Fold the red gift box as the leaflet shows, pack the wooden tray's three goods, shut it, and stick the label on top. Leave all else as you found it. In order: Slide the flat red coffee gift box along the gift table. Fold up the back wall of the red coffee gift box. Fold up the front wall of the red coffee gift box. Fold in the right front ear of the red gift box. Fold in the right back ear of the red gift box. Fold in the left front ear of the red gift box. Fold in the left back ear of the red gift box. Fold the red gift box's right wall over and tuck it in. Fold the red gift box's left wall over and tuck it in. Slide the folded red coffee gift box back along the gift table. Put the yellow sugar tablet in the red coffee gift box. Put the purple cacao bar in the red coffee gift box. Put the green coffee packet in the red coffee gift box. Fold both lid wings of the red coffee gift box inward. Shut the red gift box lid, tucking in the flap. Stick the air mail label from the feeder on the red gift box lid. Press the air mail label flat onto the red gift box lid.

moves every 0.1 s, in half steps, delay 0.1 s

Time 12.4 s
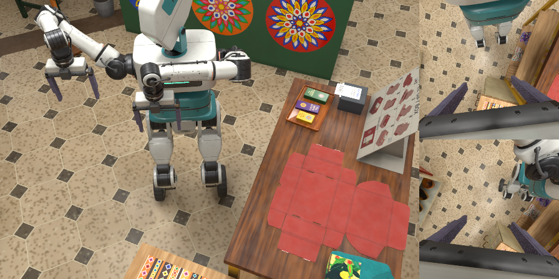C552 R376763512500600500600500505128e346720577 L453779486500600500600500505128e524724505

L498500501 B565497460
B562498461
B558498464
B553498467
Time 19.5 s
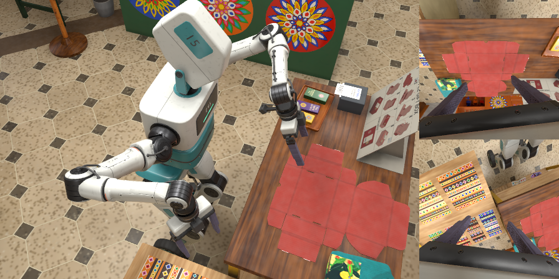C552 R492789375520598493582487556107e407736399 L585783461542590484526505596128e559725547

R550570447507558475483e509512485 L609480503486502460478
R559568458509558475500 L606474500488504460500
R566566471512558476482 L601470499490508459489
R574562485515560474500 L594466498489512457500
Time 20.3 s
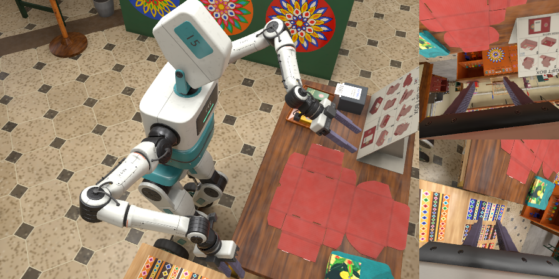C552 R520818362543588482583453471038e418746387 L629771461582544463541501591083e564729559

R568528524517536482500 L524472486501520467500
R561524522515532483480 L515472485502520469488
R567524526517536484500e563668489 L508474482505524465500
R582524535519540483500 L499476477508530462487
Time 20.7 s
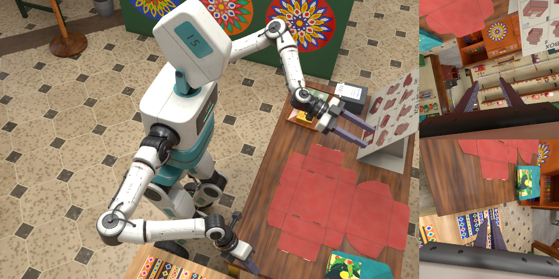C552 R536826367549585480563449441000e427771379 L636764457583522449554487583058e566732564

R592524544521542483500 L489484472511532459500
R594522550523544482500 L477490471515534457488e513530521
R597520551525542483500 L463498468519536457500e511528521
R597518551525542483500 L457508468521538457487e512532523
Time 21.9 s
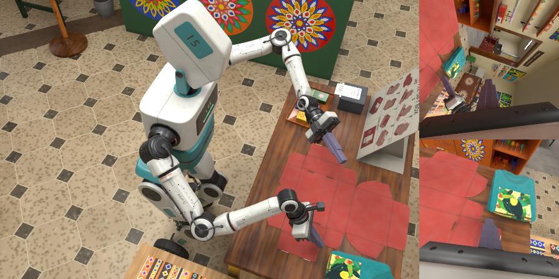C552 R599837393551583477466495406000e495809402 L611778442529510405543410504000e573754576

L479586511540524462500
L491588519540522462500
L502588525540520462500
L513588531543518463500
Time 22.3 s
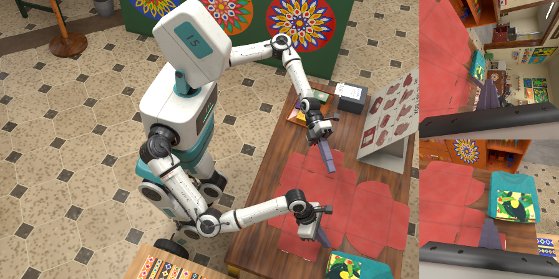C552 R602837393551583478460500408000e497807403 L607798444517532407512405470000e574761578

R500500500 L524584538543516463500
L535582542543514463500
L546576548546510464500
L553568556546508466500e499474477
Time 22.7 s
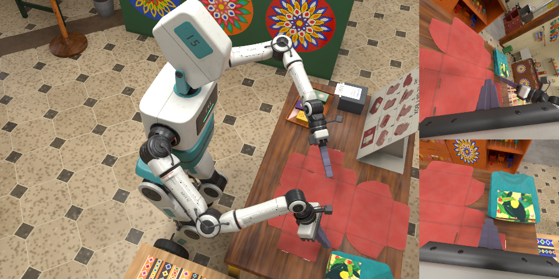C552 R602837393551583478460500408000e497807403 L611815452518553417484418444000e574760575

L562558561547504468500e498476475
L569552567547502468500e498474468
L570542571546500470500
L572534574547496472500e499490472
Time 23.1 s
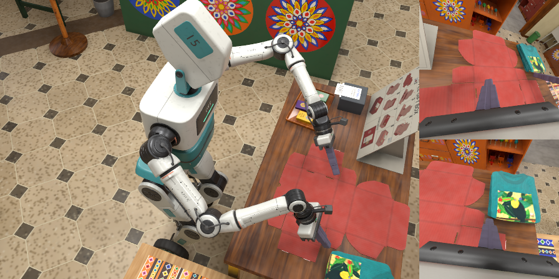C552 R602837393551583478460500408000e497807403 L625831466533574442460455420000e574754570

L572526581547494476500e500498474
L567520585545492479500e502506478
L545510562533492484500e503510486
L516502524515496494500
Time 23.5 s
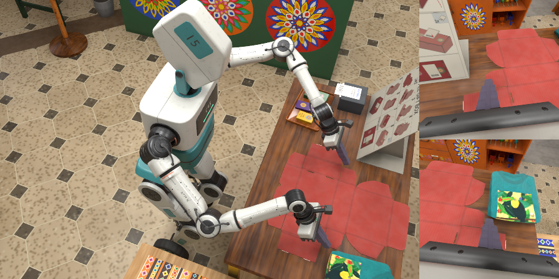C552 R602837393551583478460500408000e497807403 L641837484549582471458493409000e574754564

hold
hold
hold
hold
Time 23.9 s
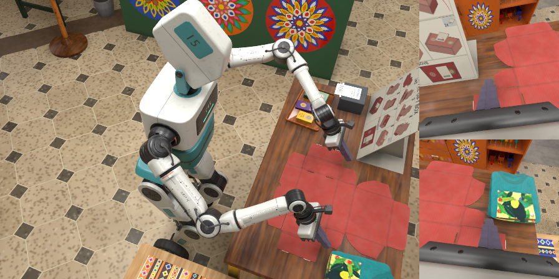C552 R602837393551583478460500408000e497807403 L644837487552582478460501408000e574754563

hold
R502520499 L502520499
R504538498 L502540499
R504540498 L502542499
R500530500 L499530498
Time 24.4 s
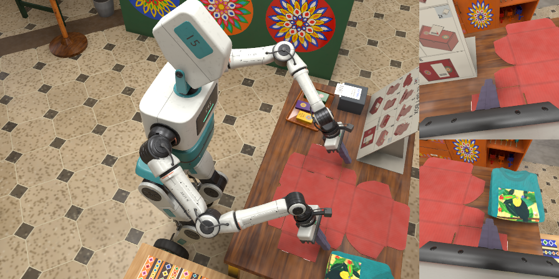C552 R603843393551583478460500408000e497808403 L644843487552583478460500408000e574757562

R495516509 L488516498
R490506517e489504494 L481506497
R482502520501500502500e487494484 L476502504499498503500
R475502519502500504500 L469502515502498504500e500498522
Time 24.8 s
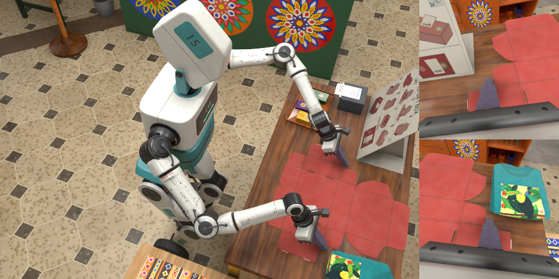C552 R601845395551583477460500408000e495810403 L641845487552582478460500408000e575758562

R468504522503498507500 L464502523502500506500e502506532
R464506528506498508500 L461502527503500507500
R455506534506498510500 L452504535505498511500
R445506540505498513500 L440504542506498515500
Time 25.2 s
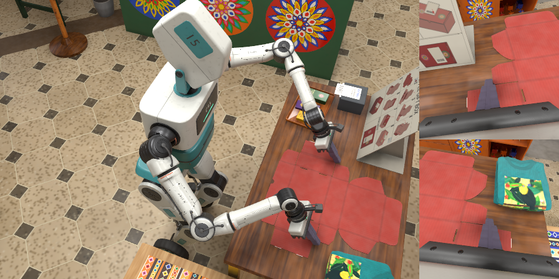C552 R594845400548585480461500408000e492810401 L633845492549585479461500408000e574758568

R433508547506498515500 L429504549507498517500
R429508553507496517500 L423504554507498517500
R425508555507496517500 L420504557506498515500e487478547
R425508555506498515500e481498486 L422504556505496513500
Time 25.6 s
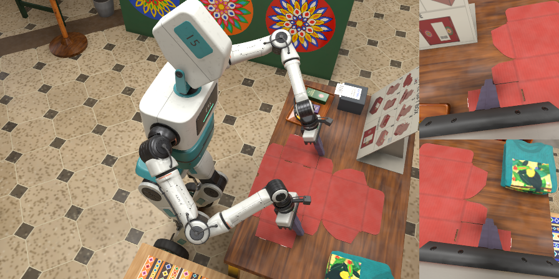C552 R580845410540590484463500407000e487812399 L617846503539591484462500407000e573755578

R430508551503498512500e478496483 L426502552
R438508543e478494483 L434502545e485508554
R448508537502498504500e479490481 L446502537501498502500e488522550
R458508530e484494487 L458502530
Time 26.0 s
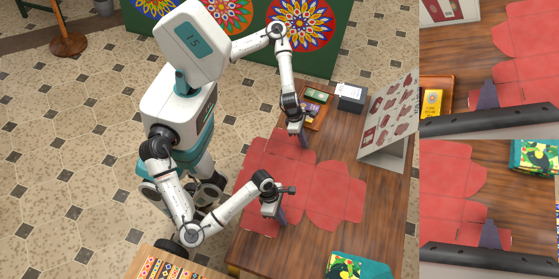C552 R566845421536592486464500407000e482811395 L601846514536592486464500407000e569752590

R469508524502498504500 L470502521
R475508519 L476502516
R485508511502498504500 L487502510
R495504504 L497498503
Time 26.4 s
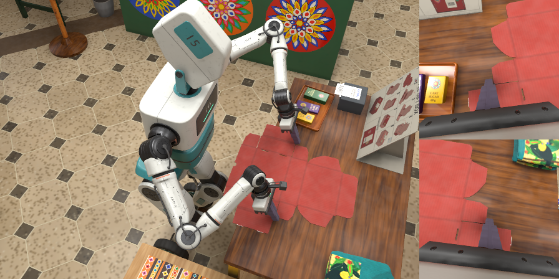C552 R560845425536592486465500407000e479811394 L595846518535593486465500407000e567754596

R502490495e506484493 L507484501
R510474487502496499500e502466480 L512468497498502501510
R523470482512474486500 L485458480484524502507
R530474479524450475500 L454460461470548506523
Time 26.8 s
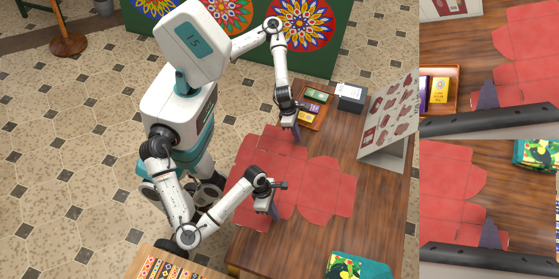C552 R562842424537592490469502405000e479807391 L596841518534593484462498408000e566753598

R528476480525440466500 L440464453463556504500
R528478480522440459500 L440470455459558500540
R525482483519442457500 L445480460458558493538
R519484483515444457500 L448486463457554490540
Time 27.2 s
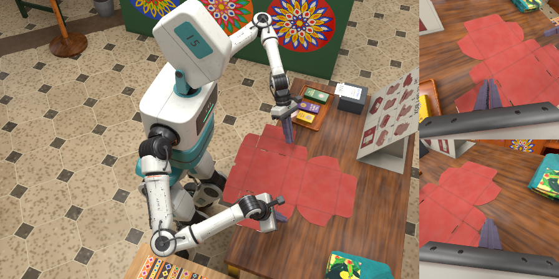C552 R568838419556578527516521404000e461803384 L583834508518583447427474436014e557758614

R516488487512450460500 L453494470462548486531
R513492490511458463500 L460502476465540484500
R509496496511462465500e502518510 L460506477467534483500e482540518
R506500500511464469500e523538525 L462508481470530480500e484544513
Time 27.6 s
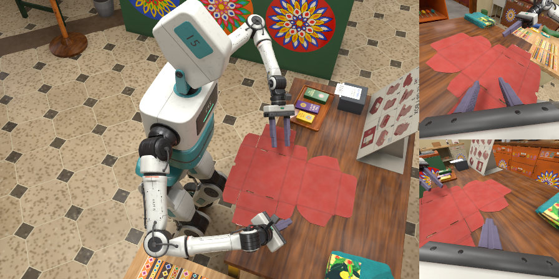C552 R571835416562557555554520418000e455806385 L572833502503563422409470473056e550767622

R506500500510468472500 L463512483474526478500e486544508
R505504502508468473500 L463512483476522479500e487546505
R504504500510470472500 L458512483476522478500e488546503
R505506502514470471500 L453516480475520476500
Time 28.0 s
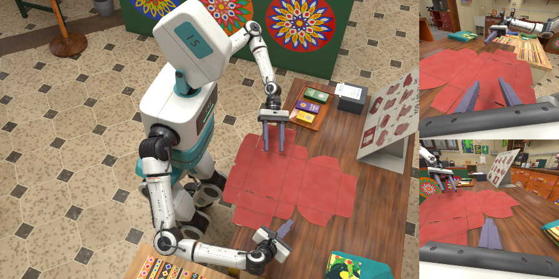C552 R572835416556538574576511436000e462813390 L564835498496546411402482495056e546776625

R504510505514468471500 L450518479474518474500
R502510506513472475500 L456518483477516477500
R502506504507484486500 L475510491488508488500
hold
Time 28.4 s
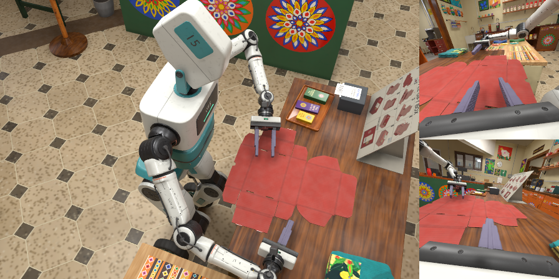C552 R573837417544519588589501455000e478815396 L555839494491532406400499509056e543788625

L496500500499502498500
hold
hold
L501514497
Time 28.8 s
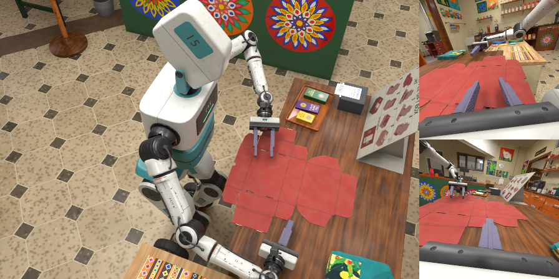C552 R573837417544519588590500456000e480814397 L554839494491531405400500510056e542789625

L500528496500498500500
L498528496
R501500497 L497522499
L500512500498500494500
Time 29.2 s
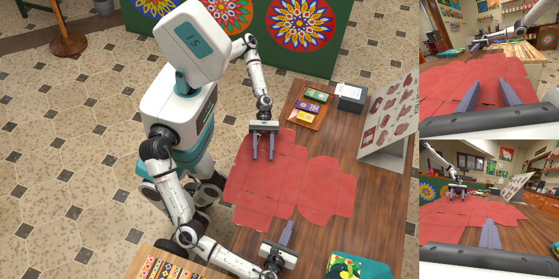C552 R573837417544519588590500455000e480814397 L554844493492531405400500509056e542792624

L501512502497500486500
L502512504493500477500
L500512504490498472500
R502500499 L500512504491498467500
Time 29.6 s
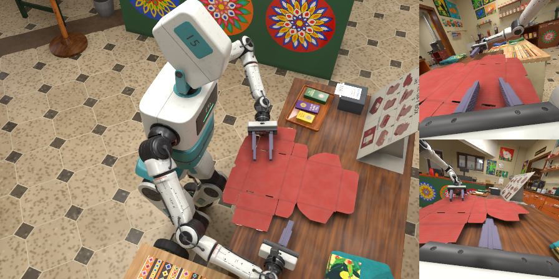C552 R573837416544519588590500455000e480814397 L554843493494524403401513509056e539796624

L502510504492498464500
R501502497 L503510503493498468500
R501502497500498500500 L503510503495498476500
L505510502498498486500
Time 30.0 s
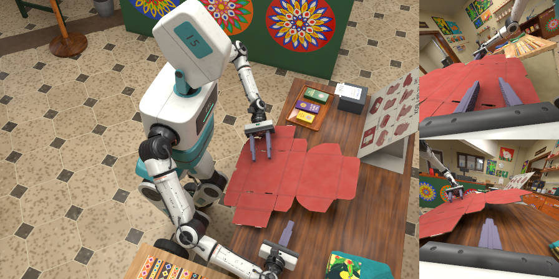C552 R573837416544519588590500456000e480814397 L553843494499516401407537507056e531804626

R503502507500498500500
R516504539500488500500
R530506572500478500500
R535506585500478500500
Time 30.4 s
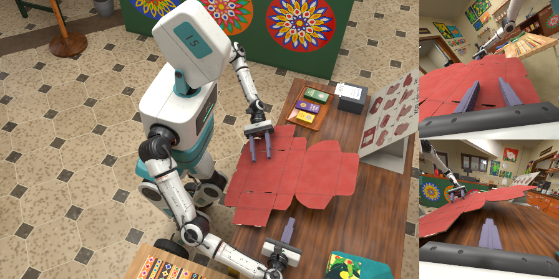C552 R574838420540519590592500460000e485813398 L553843493500515401409540506056e528806626

R530506578500482500500
R527504571500486500500
R526502567498490501500
R525502565498492501500
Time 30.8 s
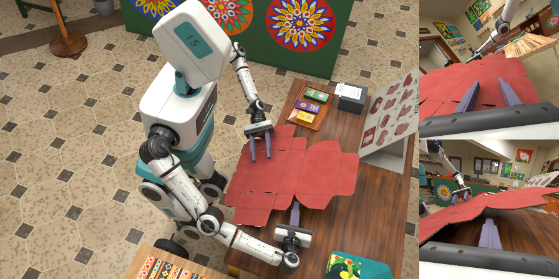C552 R582839439525519595597500475000e498810406 L553843494500515401409540506056e529806626

R523502560500492500500
R515500537 L507512501506498504500
L507516501508498510500
L509518501511498517500
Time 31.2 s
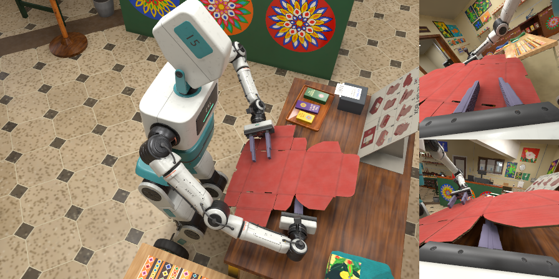C552 R585838450521519596598500479000e503810412 L553843494499516401408537506056e529805626

L511522500514498523500
L513526501517498525500
L512532504519496529500
L511534506519496529500
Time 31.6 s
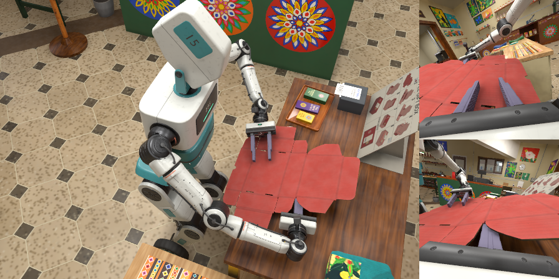C552 R585839450521519596598500479000e503810412 L553843492495521402403521509056e535801625

R501496502 L510538509520496528500
R485484506500496500500 L511540511520496527500
R470472512500492500500 L509540511519496525500
R459470517494490502500 L505540511517496519500
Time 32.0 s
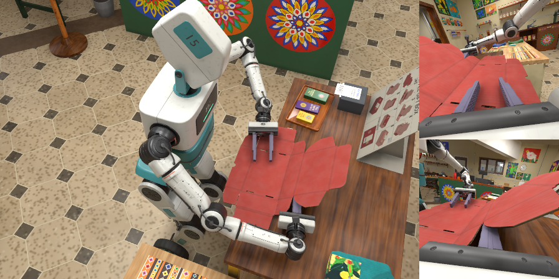C552 R583837451519519596598499481000e501812411 L554843492491526404401505510056e540797623

R455470521491492504500
R451474522488494503500
R450482525488496503500
R466490518
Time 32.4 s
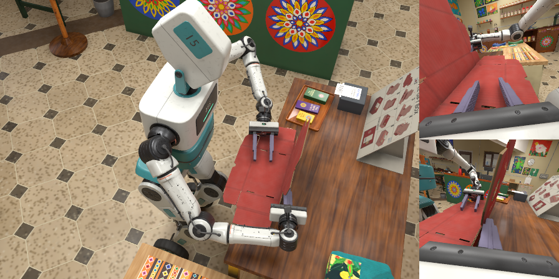C552 R572832455515527595599499485000e490816405 L554844492491527404401502510056e541796623

hold
hold
R502502504500498500500
hold
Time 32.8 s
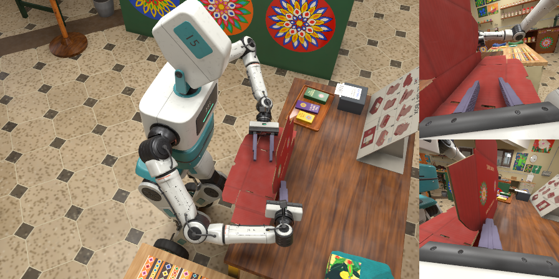C552 R569831456514529595599500485000e486817403 L554844492491527404400500510056e541796623

hold
R480504510496496502500
R462508518494492502500
R461512520494490502500
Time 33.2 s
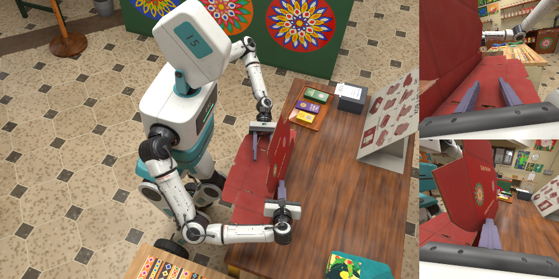C552 R567831457513531594599499486000e484817402 L554844492490527404400500510056e541796623

R467518520494490502500
R472524520496492502500
R475526519496492502500
R484520513
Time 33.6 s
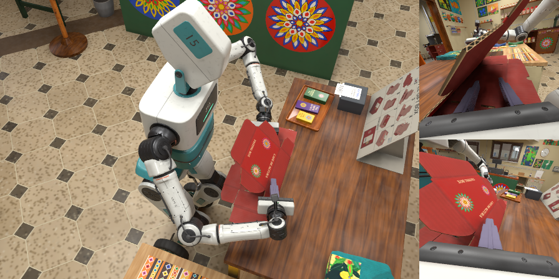C552 R560834461508535593600499491000e480819401 L554844492490527404400500510056e541796623

hold
hold
hold
hold
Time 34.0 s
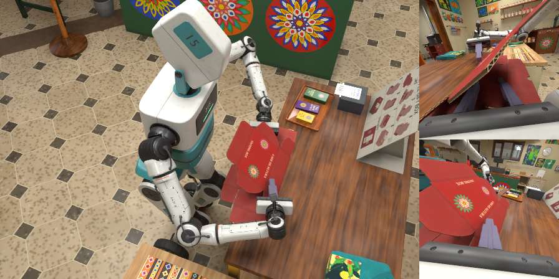C552 R559835461507536593600499492000e480819401 L554844492490527404400500510056e541796623

hold
hold
hold
hold
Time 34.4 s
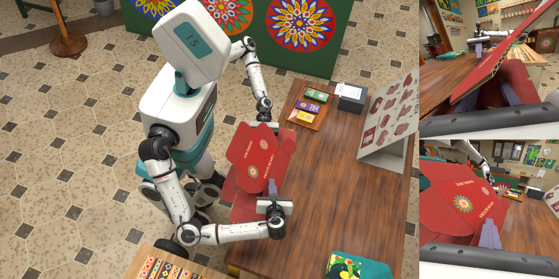C552 R559835461507536593600499493000e480819401 L554844492490527404400500510056e541796623

hold
hold
R500506504501498502500
R517492495503502503500
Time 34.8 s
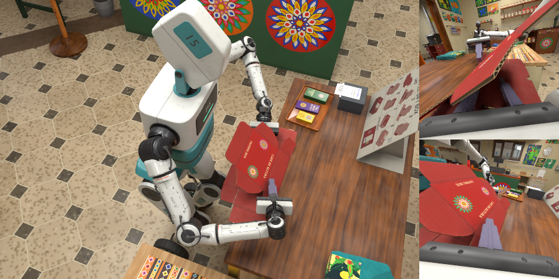C552 R559835461507536593600499493000e480819401 L554844492490527404400500510056e541796623

R540480481507508501500
R556486473511512500500
R563498470513510499500
R561510469510508498500
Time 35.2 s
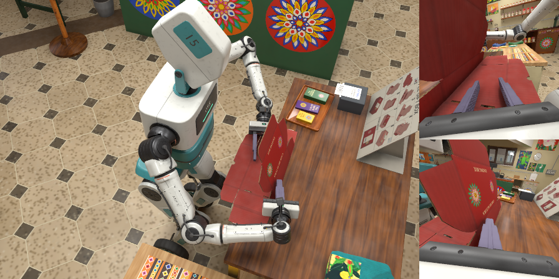C552 R567832457513529595599500487000e484818402 L554844492490527404400500510056e541796623

R556518468508508499500
R548530463502510499500
R537534454498512501500
R508520436496516502500
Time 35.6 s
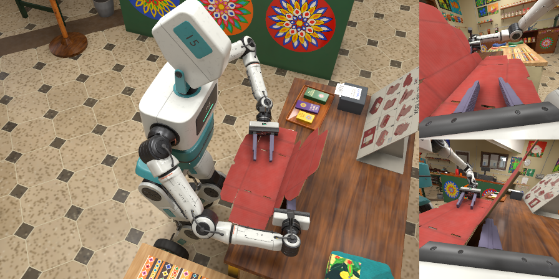C552 R578836449519525595598500480000e493815406 L554844492491527404400500510056e541796623

R479502418496518502500 L504536509
R464494409498518501500 L502518510512498502500e513476501
R465492411498518501500 L502498510511500500487
R469492420498516501500 L506486500516506498500
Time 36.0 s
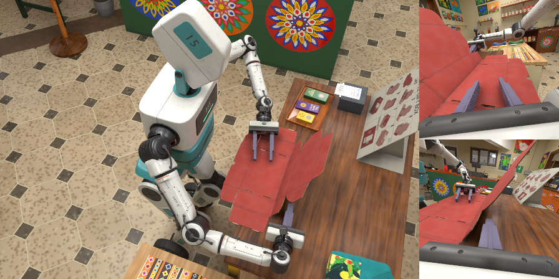C552 R574836431531527591595500467000e485814399 L554844493491529405400500509056e542794623

R470490428500514500500 L506476489520512496500
R461496447500510500500 L512480486526514496500e549448471
R445498482500508500500e430514488 L516486481530516494480e551456462
R431500507500506500500 L519490479534518493460e558458446
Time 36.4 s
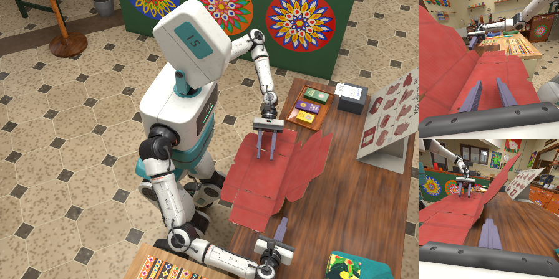C552 R565834418540528587591500458000e473813393 L556839491484544412402501518033e550784620

R421502519502504499500 L522496476539522490477
R414502527504504498500 L526502474545524488500
R410502533504502498500 L519502483531516491500
R409502537506500498500
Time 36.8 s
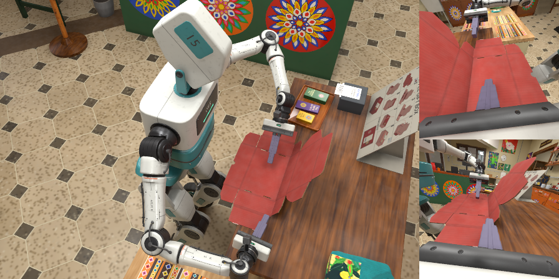C552 R547835422544527586589500454000e450816391 L561838485475569432406500535000e564774605

R409502542507500497500
R409504542507500497500
R410506539507500497500
R410506539507502497500
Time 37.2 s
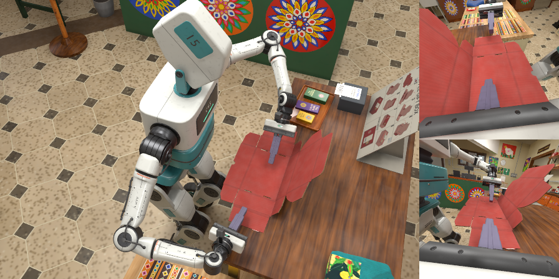C552 R527835431546522586588500453000e427812393 L561839485475571434406500535000e566773602

R410508539507502497500
R411512541507500497500
R415524540511498495500
R423540538515498494500
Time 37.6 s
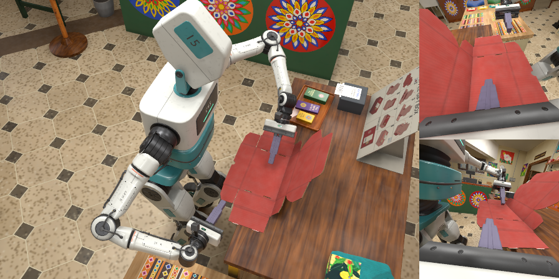C552 R508837440548516586587499451000e408808402 L561839485475570434406500535000e566773602

R441554535518498492500
R464564534518498491500
R490570534518498491500
R511570537516500491500
